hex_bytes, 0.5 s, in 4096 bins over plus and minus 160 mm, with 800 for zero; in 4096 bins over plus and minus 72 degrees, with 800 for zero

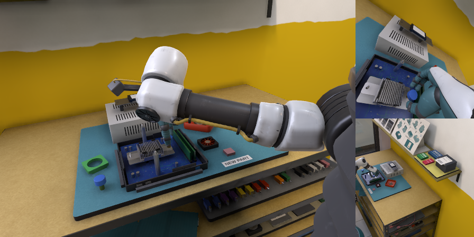R -47 287 508, 1 100 -1, -4 1 100, 31, tips 15 24 124, 24 70 125, 6 70 125, -10 40 61, -22 40 55. Base. Camera 356, -3 42 91, 100 7 0

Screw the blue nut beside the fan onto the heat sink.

7F88008027F37F918BB1E8008008008008008008017EE8008027FC81F8117EE838800800800
